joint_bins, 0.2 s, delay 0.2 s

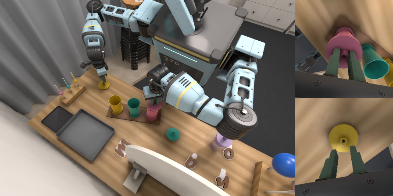R joints 98 88 -86 131 -100 80 -105, 339 -393 71, 0 0 -100, -50 -87 0, 26. L joints 122 13 -91 115 95 -88 150, 356 -7 163, 0 0 -100, 74 -67 0, 18. Torso joints 416. Base. Camera 720 159 814, -47 -27 -84, -55 84 4

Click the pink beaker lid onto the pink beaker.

128 128 128 128 128 128 128 60 126 128 126 128 125 129 128 31 128 128 128 128
